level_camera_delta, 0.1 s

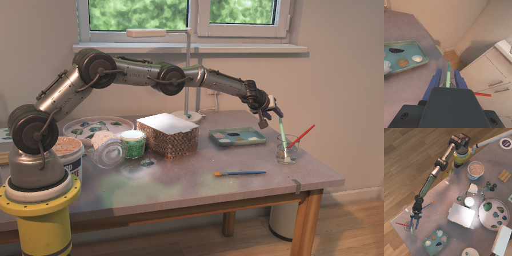R 313 376 1183, 55 52 66, 83 -38 -40, 32. Camera 541, 1 34 94, 100 -4 0

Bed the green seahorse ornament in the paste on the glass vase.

R485476483500500500500
